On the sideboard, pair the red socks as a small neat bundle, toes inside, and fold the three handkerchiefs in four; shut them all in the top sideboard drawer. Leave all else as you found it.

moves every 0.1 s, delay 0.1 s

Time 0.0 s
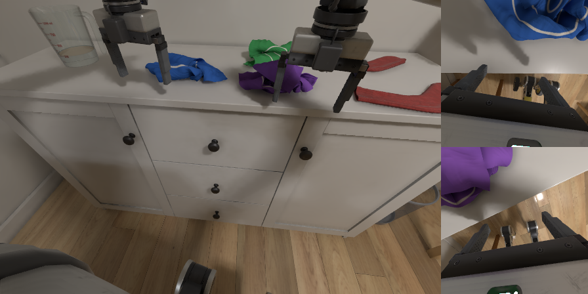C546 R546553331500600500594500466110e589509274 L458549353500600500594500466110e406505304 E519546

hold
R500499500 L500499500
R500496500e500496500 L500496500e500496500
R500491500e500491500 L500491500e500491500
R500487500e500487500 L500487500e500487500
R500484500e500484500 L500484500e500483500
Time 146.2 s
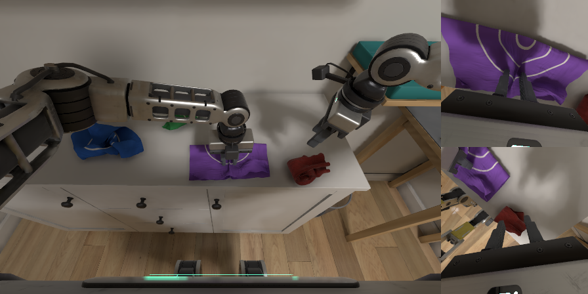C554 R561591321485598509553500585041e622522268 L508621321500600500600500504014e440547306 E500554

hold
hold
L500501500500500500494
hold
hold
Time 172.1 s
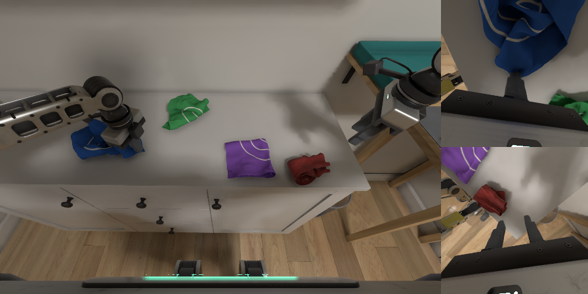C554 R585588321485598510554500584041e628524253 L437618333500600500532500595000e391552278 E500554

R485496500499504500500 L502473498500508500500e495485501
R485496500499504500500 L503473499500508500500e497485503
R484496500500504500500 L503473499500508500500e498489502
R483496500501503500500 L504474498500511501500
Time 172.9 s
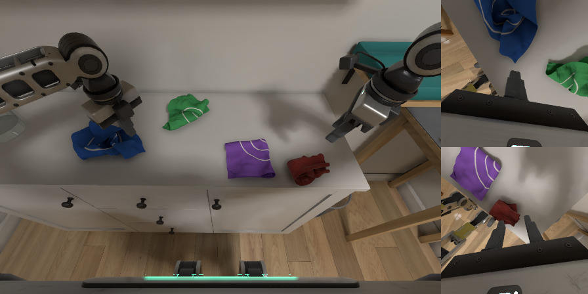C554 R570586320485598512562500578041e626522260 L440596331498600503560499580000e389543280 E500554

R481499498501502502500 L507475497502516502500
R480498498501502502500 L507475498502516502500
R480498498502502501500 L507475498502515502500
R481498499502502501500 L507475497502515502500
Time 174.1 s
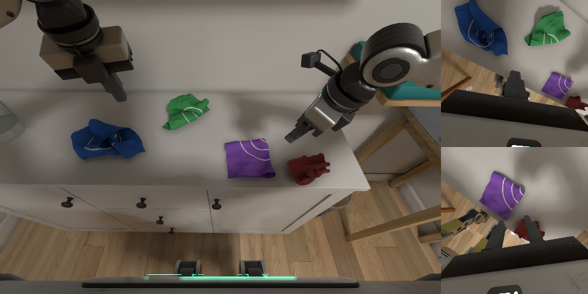C554 R545584319477595520567500574041e619519272 L450562327497598520598499522000e390531284 E500554

R479500498503500503500 L509473496506516500500e501486500
R479500498503500504500 L509472496506516500500e498480497
R479500498503500504500 L509472497505516501500e499479498
R479500498503500504500 L509473496505516501500e501483499
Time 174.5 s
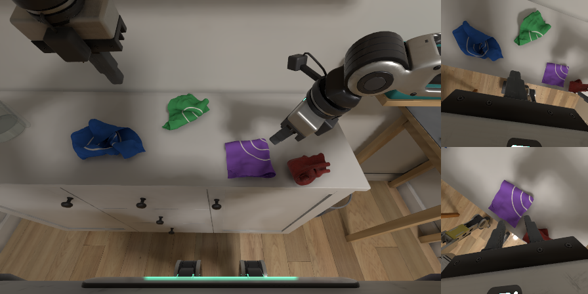C554 R535584318472593525567500574041e617519276 L454550325502596529600499497000e390524284 E500554

R481500499503500503500 L509475497505515500500
R488500499502500502500 L505484498503510500500
hold
hold
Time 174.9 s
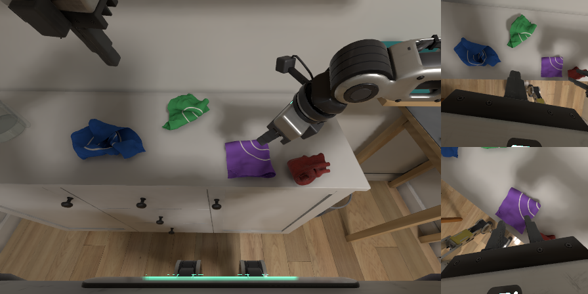C554 R529584317469591528567500574041e614520280 L457541324507594533598500479000e391519284 E500554

hold
R500500500 L496512502498493499508
L493523503496486499510
L491529504495483499500
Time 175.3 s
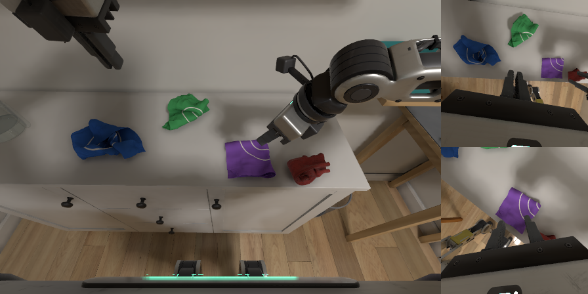C554 R529584317469591528567500574041e613520280 L456545325505595532599499486010e391520284 E500554

L491529504495483499505
L490528504495483498500
L491528504495483498506
L491528504495484499500
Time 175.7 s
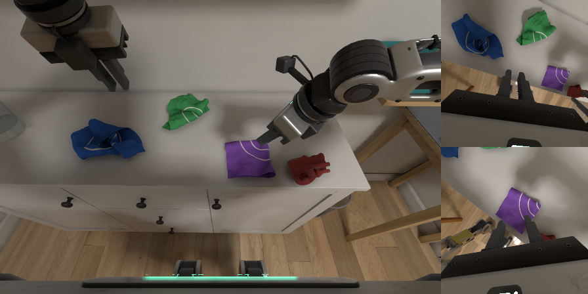C554 R529584317469591528567500574041e613520280 L452557326500597525599497512021e390525283 E500554

L491528504495484499505
L491528504495483499500
L491528504495483499505
L491528504495484499500
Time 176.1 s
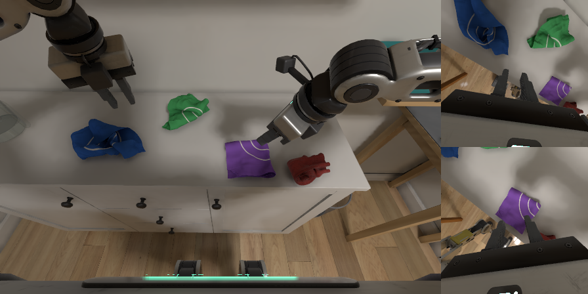C554 R529584317469591528567500574041e613520280 L448569328496598517593497536031e389530283 E500554

L491528504496484499505
L491528504496483499500
L491527503495483498500
L492526504496484498500e499506498
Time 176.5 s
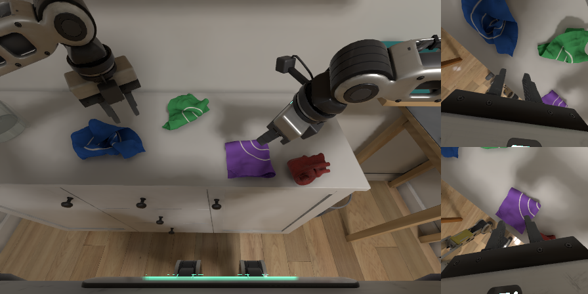C554 R529584317469591528567500574041e613520280 L444581330495599509581499558036e389535283 E500554

L493524504498484498500
L493523504499484498500
L493523504499484498500
L493523504499484498500
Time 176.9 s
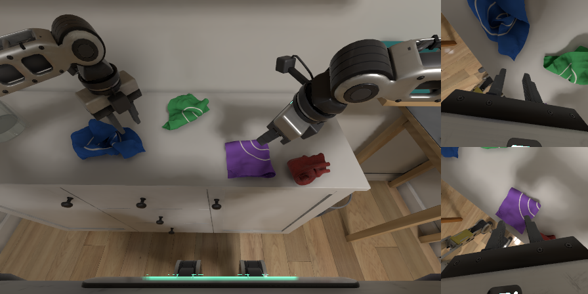C554 R529584317469591528567500574041e613520280 L441592332496600504565499576036e389538282 E500554

L493523504499484498500
L493523504499484498500
L493522504499484498500
L493523504499484498500
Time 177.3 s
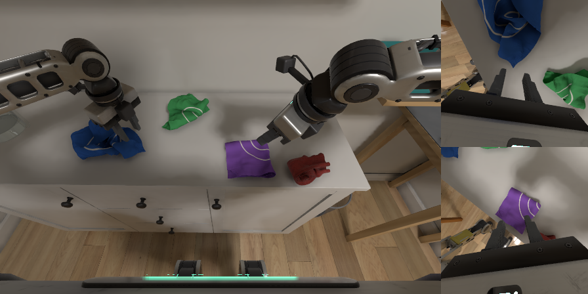C554 R529584317469591528567500574041e613520280 L438602333498600502545499589036e389542280 E500554

L494523504499485498500
L497522503499490499500
L499521501
L500521500
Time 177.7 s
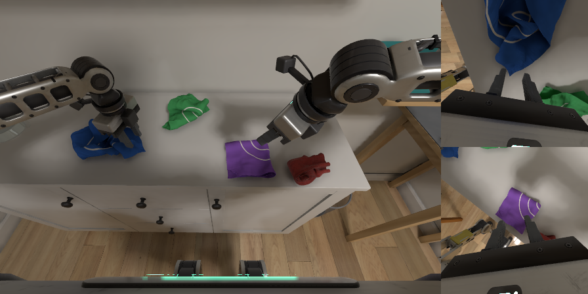C554 R529584317469591528567500574041e613520280 L436611335500600500528500596036e390546280 E500554

L500519500
L500512500
hold
hold
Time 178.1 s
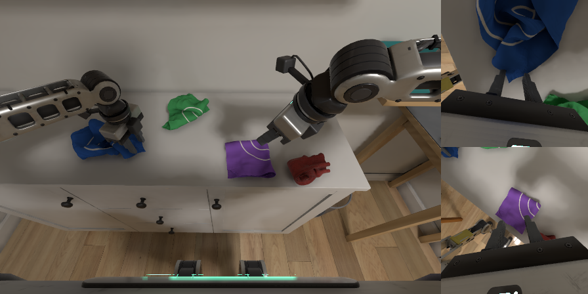C554 R529584317469591528567500574041e613520280 L436618335500600500528500596036e391549280 E500554

hold
L501501499500502500500
L501502498500505500497
L502503497500506500497
L502503497500505500500
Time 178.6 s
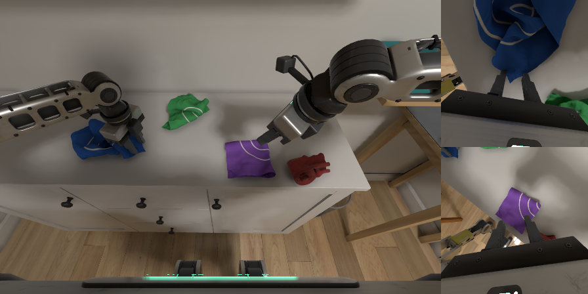C554 R529584317469591528567500574041e613520280 L436618334500600500533500594033e391549280 E500554

L501504498
L501505500e500498501
L500505501
L500505500
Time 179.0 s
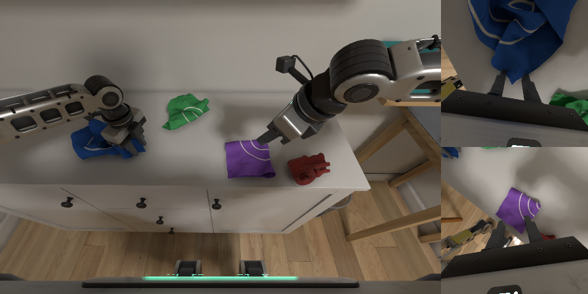C554 R529584317469591528567500574041e613520280 L437620334500600500536500593033e391549280 E500554

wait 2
L500502500
hold
L500502500500500500496
hold
